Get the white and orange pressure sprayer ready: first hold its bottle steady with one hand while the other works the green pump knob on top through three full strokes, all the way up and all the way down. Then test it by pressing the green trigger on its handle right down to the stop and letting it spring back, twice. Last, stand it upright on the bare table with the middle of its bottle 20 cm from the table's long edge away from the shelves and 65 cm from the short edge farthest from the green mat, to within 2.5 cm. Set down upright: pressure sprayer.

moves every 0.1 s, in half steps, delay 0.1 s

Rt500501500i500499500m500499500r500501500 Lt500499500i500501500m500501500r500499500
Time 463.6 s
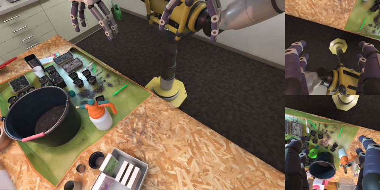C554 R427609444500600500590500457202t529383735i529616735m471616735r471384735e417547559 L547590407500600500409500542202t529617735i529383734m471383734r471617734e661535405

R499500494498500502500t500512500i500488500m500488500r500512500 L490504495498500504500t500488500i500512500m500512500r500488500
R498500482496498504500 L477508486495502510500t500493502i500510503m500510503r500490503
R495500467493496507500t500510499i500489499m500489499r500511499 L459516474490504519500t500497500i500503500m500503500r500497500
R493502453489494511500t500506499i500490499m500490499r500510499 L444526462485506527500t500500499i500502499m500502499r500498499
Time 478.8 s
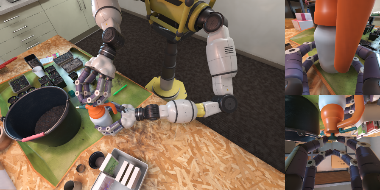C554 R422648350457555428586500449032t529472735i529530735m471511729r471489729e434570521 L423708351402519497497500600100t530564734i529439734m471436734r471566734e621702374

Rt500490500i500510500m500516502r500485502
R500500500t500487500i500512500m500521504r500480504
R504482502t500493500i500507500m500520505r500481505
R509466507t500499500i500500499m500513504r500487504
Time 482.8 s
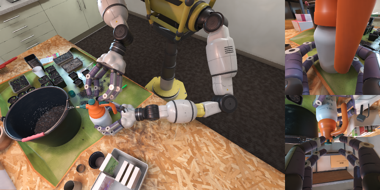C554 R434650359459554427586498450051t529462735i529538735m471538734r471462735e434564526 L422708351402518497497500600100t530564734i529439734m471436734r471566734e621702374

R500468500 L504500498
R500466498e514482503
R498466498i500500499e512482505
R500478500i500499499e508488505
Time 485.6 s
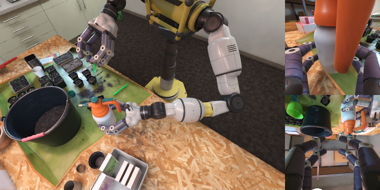C554 R424623399458554428586500449051t529462735i529538735m471538734r471462735e421539565 L434698347402519496496500600100t529564734i529439734m471436734r471566734e629697371

L606494463
L604494465
L602494463500498498500
L594492468
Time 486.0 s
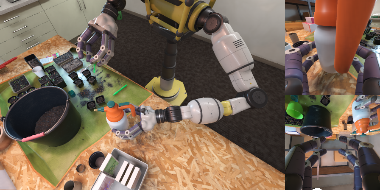C554 R424624399458554428586500449051t529462735i529538735m471538734r471462735e421540565 L458697339402518494493500600100t529564734i529439734m471436734r471566734e656678369

L577492476
L569496475500500498500e556480520
L567496475e552492524
L567494475500498500500e551498528
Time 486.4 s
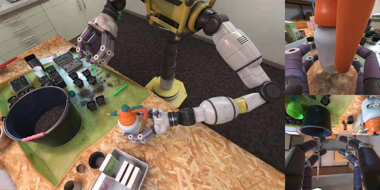C554 R424623399458554428586500449051t529462735i529538735m471538734r471462735e421540565 L474697334402519493493500600100t529564734i529439734m471436734r471566734e669673373

L567496477e551502532
R500498500 L565496475500498500500e547504533
L567496475500498500500e547506535
L569496475500496500500e544518541
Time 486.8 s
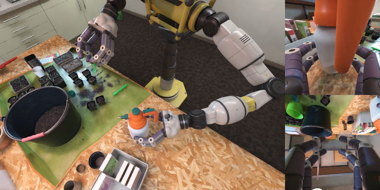C554 R424623399458554428586500450051t529462735i529538735m471538734r471462735e421539565 L486696329402519492492500600100t529564734i529439734m471436734r471566734e676674378

L575496474e542546557
L586498469500496500500e541558567
L598498464e543548567
L602498465500496502500e543536565
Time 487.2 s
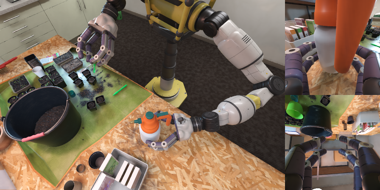C554 R424623399458554427586500450051t529462735i529538735m471538734r471462735e421540565 L503696323402520490490500599100t529564734i529439734m471436734r471566734e685682389

L604498463
L604500463500496500500
L605500461
L604502463502496500500
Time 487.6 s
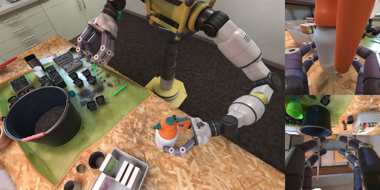C554 R424623399458554427586500450051t529462735i529538735m471538734r471462735e421540565 L525696316403519488488501599100t529564734i529439734m471436734r471566734e694689403

L604504463e523518547
L606508463500496500500e522514543
L606510463e518514538
L604516463e513514533
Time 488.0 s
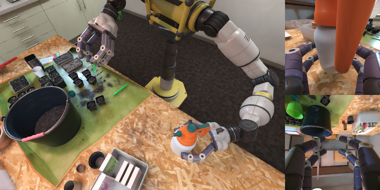C554 R424623399458554428586500450051t529462735i529538735m471538734r471462735e421540565 L546698308403519486486500599100t529564734i529439734m471436734r471566734e698693413

L594520466502498500500e507514527
L582528470e506510521
L560532480
L535530488
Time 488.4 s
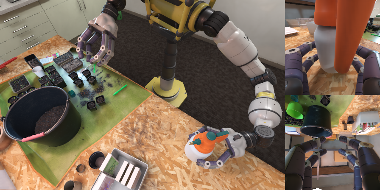C554 R424623399458554428586500449051t529462735i529538735m471538734r471462735e421540565 L565703302403518486485500599100t529564734i529439734m471436734r471566734e700697418

L515526495
L504520498
L502514502
L502508502
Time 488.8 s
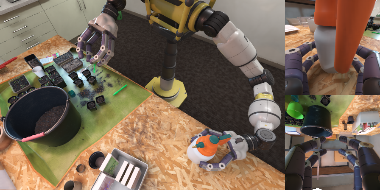C554 R424623399457555428586500449051t529462735i529538735m471538734r471462735e421539565 L568708300403518486485500599100t529564734i529439734m471436734r471566734e699699420

L502506502
L502506500500500498500
hold
L502506500
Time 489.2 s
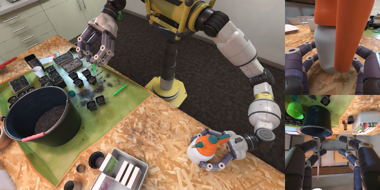C554 R424623399457555428586500449051t529462735i529538735m471538734r471462735e421539565 L568709301403519485485500599100t530564734i529439734m471436734r471566734e699699420

hold
Lt500488499i500519498m500519498r500481498
L500504500t500501500i500501500m500501500r500500501
Lt500502500i500498500m500498500r500502500
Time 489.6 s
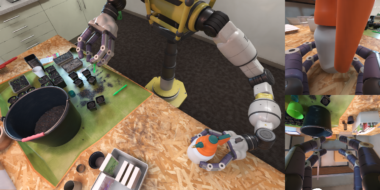C554 R424623399457555428586500449051t529462735i529538735m471538734r471462735e421539565 L568709301403519485485500599101t530564734i529438734m471435734r471567734e699699420

Lt500504500i500496500m500496500r500504500
Lt500509500i500487500m500490500r500509500
Lt500522500i500474500m500477500r500522500
L502500500t500527500i500470500m500473500r500526500
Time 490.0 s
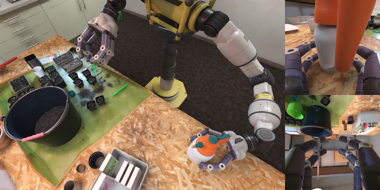C554 R424623399457555428586500449051t529462735i529538735m471538734r471462735e421539565 L568709301403519485485500599118t530573735i529429735m471428734r471574735e699699420

L506498501t500519500i500480500m500481500r500517500
L518496504t500509500
L534492506
L555488508
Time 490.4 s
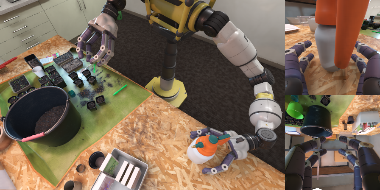C554 R424623399457555428586500449051t529462735i529538735m471538734r471462735e421539565 L571709301403519485485500599166t530596735i529405735m471405735r471595735e699699421

L575480510t500499500e525490529
L589474513e531486533
L599468514e529484533
L597466514e525486531
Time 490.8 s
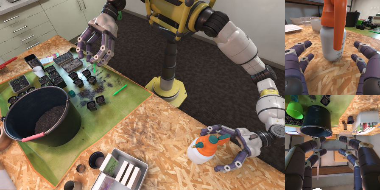C554 R424623399458554428586500449051t529462735i529538735m471538734r471462735e421540565 L587704304403519485484500599165t530596735i529405735m471405735r471595735e704698427

L589466511e517492526
L573470510e500512518
L552478505e491520511
L530486503
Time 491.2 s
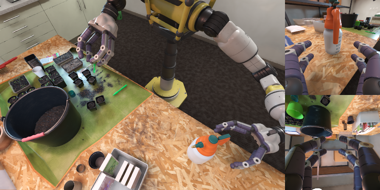C554 R424623400458554428586500449051t529462735i529538735m471538734r471462735e421540565 L605697306403520485484500599165t530595735i529405735m471405735r471595735e707698434

L512494501
hold
hold
hold
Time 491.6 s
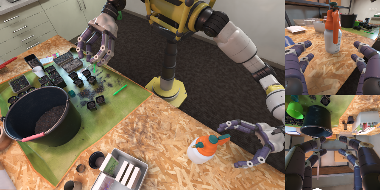C554 R424623399457555428586500449051t529462735i529538735m471538734r471462735e421540565 L607696307403519485485500599165t530595735i529405735m471405735r471595735e707698434

hold
hold
hold
hold
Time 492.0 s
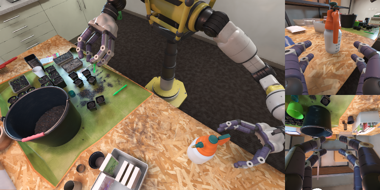C554 R424623399457555428586500449051t529462735i529538735m471538734r471462735e421540565 L607696307403519485485500599165t530595735i529405735m471405735r471595735e707698434

hold
hold
hold
hold
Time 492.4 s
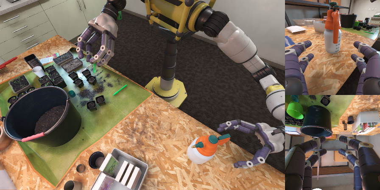C554 R424623399457555428586500449051t529462735i529538735m471538734r471462735e421540565 L607696307403519485485500599165t530595735i529405735m471405735r471595735e707698434

done
